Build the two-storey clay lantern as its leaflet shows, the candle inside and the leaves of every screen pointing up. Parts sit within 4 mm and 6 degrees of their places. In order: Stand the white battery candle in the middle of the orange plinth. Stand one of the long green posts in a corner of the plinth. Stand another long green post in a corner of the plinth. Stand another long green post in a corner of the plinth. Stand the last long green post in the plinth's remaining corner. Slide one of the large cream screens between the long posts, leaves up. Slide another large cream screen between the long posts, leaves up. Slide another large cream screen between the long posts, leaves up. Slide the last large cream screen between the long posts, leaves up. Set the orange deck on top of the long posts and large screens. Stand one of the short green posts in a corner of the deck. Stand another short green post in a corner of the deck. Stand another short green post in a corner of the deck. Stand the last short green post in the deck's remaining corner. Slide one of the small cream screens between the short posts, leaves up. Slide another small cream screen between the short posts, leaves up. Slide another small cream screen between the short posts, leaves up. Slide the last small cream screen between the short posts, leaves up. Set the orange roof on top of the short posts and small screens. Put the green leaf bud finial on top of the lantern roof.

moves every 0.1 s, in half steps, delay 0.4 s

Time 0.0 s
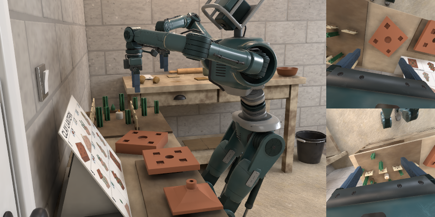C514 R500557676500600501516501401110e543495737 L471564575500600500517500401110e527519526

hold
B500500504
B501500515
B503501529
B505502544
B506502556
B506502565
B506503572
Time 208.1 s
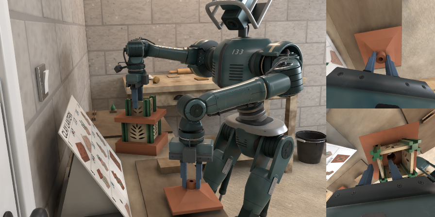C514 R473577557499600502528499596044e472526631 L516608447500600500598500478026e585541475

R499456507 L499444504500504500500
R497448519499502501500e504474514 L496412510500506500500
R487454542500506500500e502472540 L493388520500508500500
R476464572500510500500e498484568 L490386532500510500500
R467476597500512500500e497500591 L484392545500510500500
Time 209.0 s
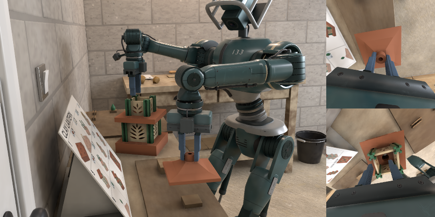C514 R470565565499600501532499595044e473520639 L514586451500600500596500473026e586531475

R465500608500514500500 L470438591500510500500e476466521
R465502608501514501500 L467446597500510500500e469466526
R464502610503514500500 L467452600500510500500e466468529
R465504611501512499500 L467460600500510500500e462474530
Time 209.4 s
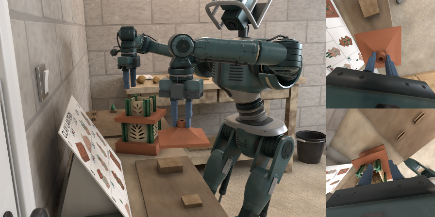C514 R462563588499600501541500591044e474522660 L510568465500600500594500466026e583523478

R464504610500512500500 L466466601500510500500e459478533
R465506608501514501500 L465468603500510500500e454478539
R463508607501514501500 L465472605501510501500e454480542
R464510610500514500500 L465478605501510501500e452482545
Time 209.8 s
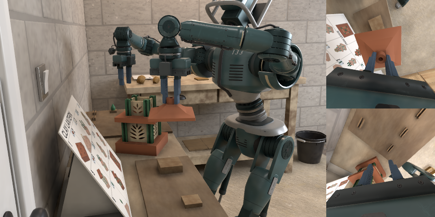C514 R455563611499600501550499587044e480527679 L503557485500600499591500459026e577516483

R464512610500514500500 L463480607500510500500e451484552
R465516608501514501500 L463482607500510500500e448486558
R465520605501514501500 L463486607500510500500e448492564
R465524605501514501500 L465490605500510500500e453492568
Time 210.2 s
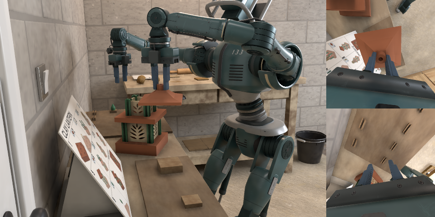C514 R448565633499600501558499581044e488532692 L496551506500600500588500453026e568512491

R465528605500514500500 L465490605501510501500e453492573
R465532605500514500500 L465492608501510501500e455494580
R466538601501514501500 L465496608500510500500e455498589
R467548600500514503500 L467504600500508500500
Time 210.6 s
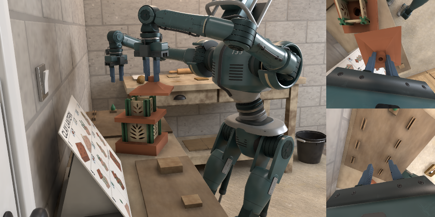C514 R440568656500600501566500575044e496536701 L488548529500600500584500446026e556509503

R470556594500514503500 L472512582500508500500
R472570582501514501500 L480520555
R475582567501512501500 L489522530
R483584549500512500500 L495520512
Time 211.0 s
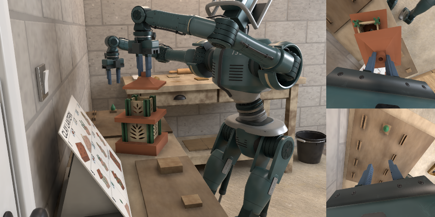C514 R433575678500600501573499568044e501539705 L480547552500600500580500440026e547508520

R489576530500510500500 L500516503
R494556513500506503500 L503512500
R499536504500504503500 L501508499
R500518500
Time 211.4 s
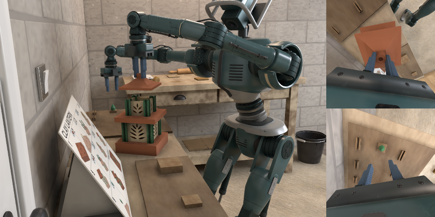C514 R428589696500600501580500560044e502540706 L476551565500600500578500438026e542511531

R501510499 L500498500
R501506499
hold
R500500500
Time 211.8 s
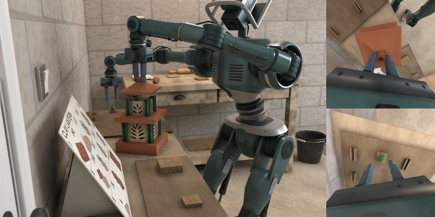C514 R426602701499600501583500556044e501541705 L476555565500600500578500438026e541512530

hold
hold
hold
hold
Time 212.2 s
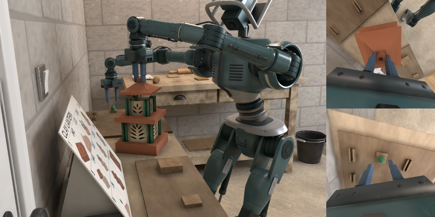C514 R426604700499600501583500556044e501541705 L475555565500600500578500438026e541513530

L503496500
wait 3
R503510500 L500500500
R506520500 L497508500
R504534501 L497512500
R501542501 L499512501
R500544500 L501512501
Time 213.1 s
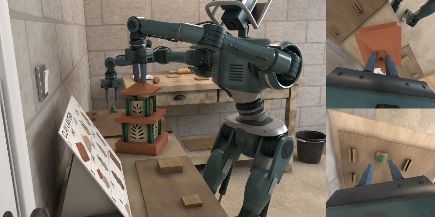C514 R426604700499600501583500556044e501541705 L476555565500600500578500438026e541513530

R500536500 L503512500
R501522499 L501512499
R500510500 L500512500
R500504500 L500510500
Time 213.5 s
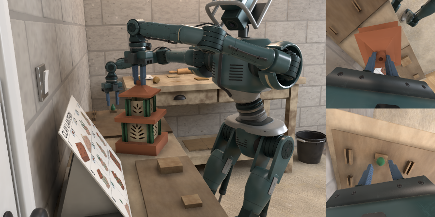C514 R427610700499600501583500556044e501541705 L475558565500600500578500438026e541514529

L501504501
hold
L500496500
hold
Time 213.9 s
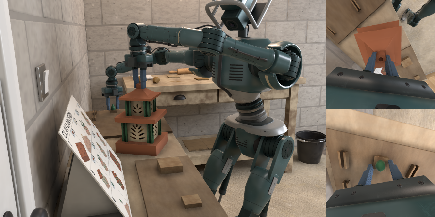C514 R427615700499600501583500556044e500541704 L475561565500600500578500437026e540515528

hold
R500498500500500500477 L501500501501500501522
hold
hold
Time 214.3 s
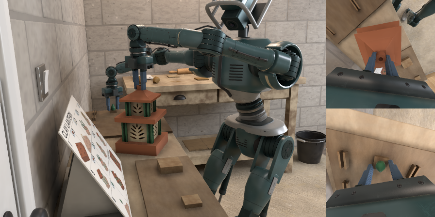C514 R427616700499600501583500556044e500541704 L475562565500600500578500438026e540516528

hold
hold
hold
R500498500500500500495 L501498499
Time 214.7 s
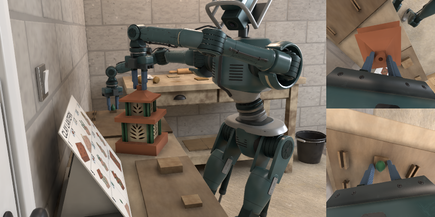C514 R427615700499600501583500556033e500541704 L475562565499600501578501438040e541516527

R500484500 L500484500
R500462500 L503470497
R501432496 L515462489
R504410490 L530466473
R509396481 L552474450
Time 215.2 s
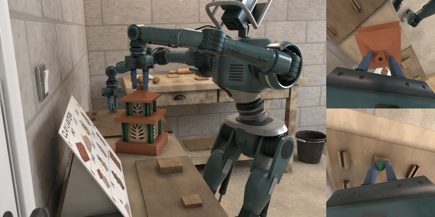C514 R427615700499600501583500556025e500541704 L475562565500600501578501438048e541516527

R513392471500502500500 L573482434
R516394458 L584490425499500499500
R518400449501502499500 L586496422e570490404
R523408438500502497500 L586500422e577492411
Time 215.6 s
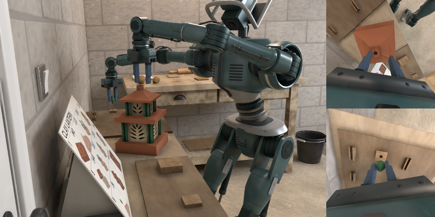C514 R427600699499600501583500556025e502541706 L480555561499600501578501438048e543512524

R527416428 L588500420
R529424419500502500500 L588500420
R529432416500502500500 L584500425499500499500
R527452428 L567502440
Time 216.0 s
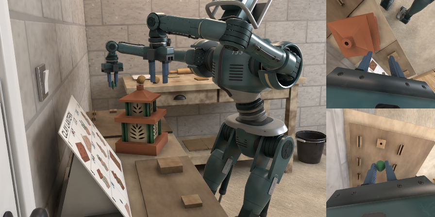C514 R430578690499600501584500555025e503540706 L497553546499600500578501438048e555509504

R521466441 L551502455
R518474449e488486487 L542502462
R521472444499502499500e488476487 L540502464e526502486
R527468425e483466483 L538506467e544506481
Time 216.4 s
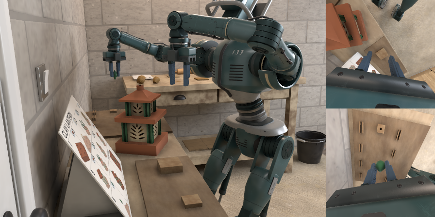C514 R436563673499600501585501553025e499538704 L514553530499600500578501438048e573510488

R533464409e477464474 L528508474
R537464399500502500500e473464468 L515504486
R540470396e469458459 L504500496
R538474394499502499500
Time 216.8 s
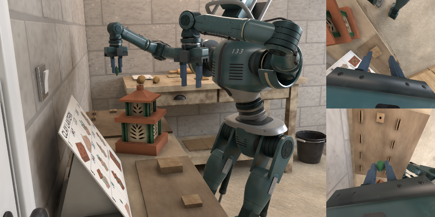C514 R441557661499600501585500553025e496535701 L523553522500600500578500437048e583512481

R538476394499502499500
R539480393499502499500
R540484396499502499500
R540486396e475458438
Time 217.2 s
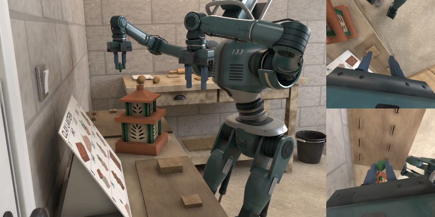C514 R448550640499600502586500552025e491527695 L526554519500600500578500437048e588513479

R539488393499502499500e478456432
R539488393e479458425
R539492393e481464419
R538494394499502499500e485468417
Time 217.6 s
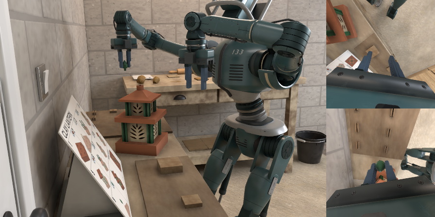C514 R456546618499600501586500550025e485519683 L526554519500600500578500437048e588513479

R539496393e489470410
R539498393e493474408
R538502397499502501500e498478409
R532512413e500488422
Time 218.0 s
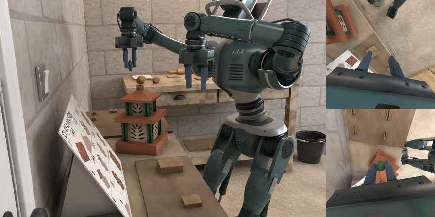C514 R465544595499600501587500549025e480510668 L526554519500600500578500437048e588513479

R526520429e501496439
R513526458
R506524481
R501522496
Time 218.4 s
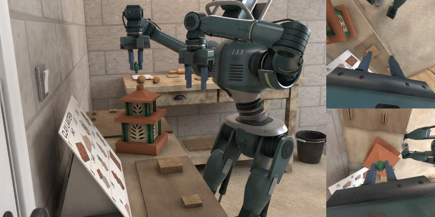C514 R472544574499600501588500548025e479504648 L526554519500600500578500437048e588513479

R501516499
R500512500
R500508500
hold
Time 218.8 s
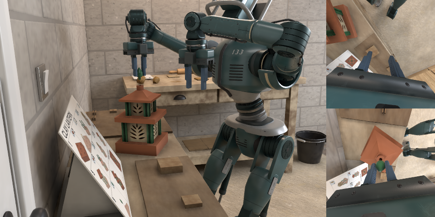C514 R475549566499600501588500548025e479505639 L526554519500600500578500437048e588513479

hold
R500500500
hold
R500502500
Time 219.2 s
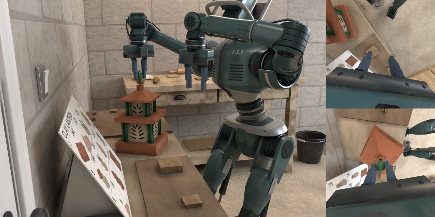C514 R475551565499600501588501548025e478506639 L526554519500600500578500437048e588513479

R500506500
R500510500
R500512500
R500512500
R500512500
R500514500
R500514500
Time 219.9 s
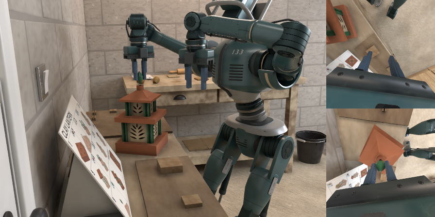C514 R475552565499600501588501548025e478506640 L526554519500600500578500437048e588513479

R500514500
R500510500
R500506500
hold
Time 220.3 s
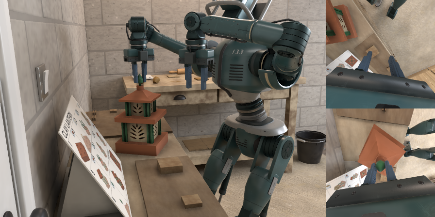C514 R475555565499600501588501548025e477508640 L526554519500600500578500437048e588513479

hold
R500502500500500500521
hold
hold
hold
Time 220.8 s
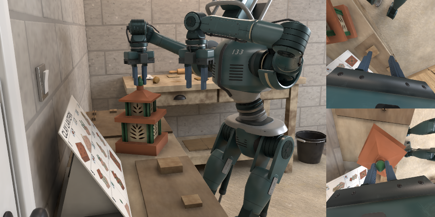C514 R475557565499600501588501548025e477508640 L526554519500600500578500437048e588513479

hold
hold
R500496500
R500482500
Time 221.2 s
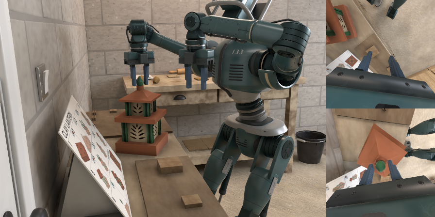C514 R475557565499600501588501548045e477509640 L526554519500600500578500437048e588513479

R500466500e510480498
R500452503
R498448511
R492456536
R488470564
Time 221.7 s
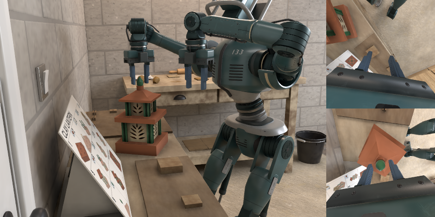C514 R475555565499600501588501548046e477508640 L526554519500600500578500437048e588513479

R484484590
R482490604e505512596
R481496609e511518599
R481498609e515526594
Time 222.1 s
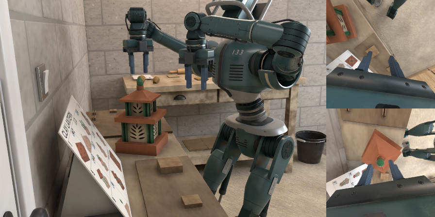C514 R474545570499600500588501548046e479504642 L526554519500600500578500437048e588513479

R479500610e518534591
R481500609e522536587
R482500604e526536579
R482502592
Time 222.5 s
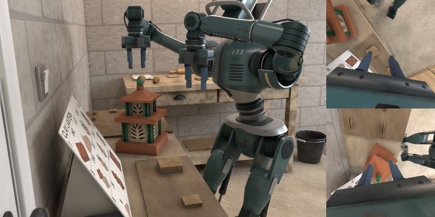C514 R471544592499600500588501548046e480507661 L526554519500600500578500437048e588513479

R487506566
R492506541
R497504519 L500500500
hold
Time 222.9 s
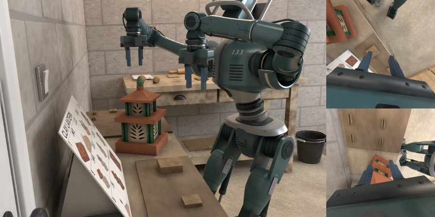C514 R467544614499600500588501548046e484515680 L526554519500600500578500437048e588513479

hold
hold
hold
hold
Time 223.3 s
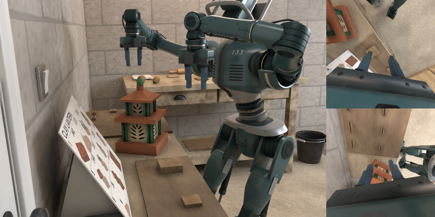C514 R465545622499600500588500548046e487520687 L526554519500600500578500438048e588513479

hold
hold
hold
hold
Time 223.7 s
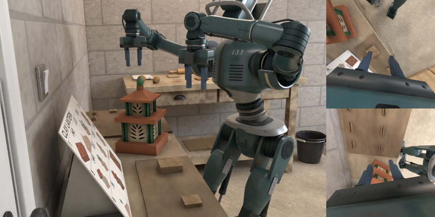C514 R465545622499600501588500548046e487519687 L526554519500600500578500437048e588513479

hold
hold
hold
hold
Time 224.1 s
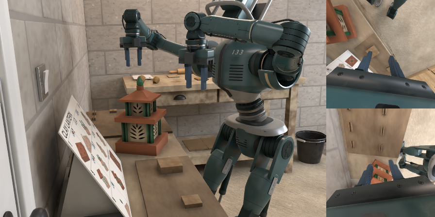C514 R465545622499600501588500548046e487519687 L526554519500600500578500437048e588513479

done
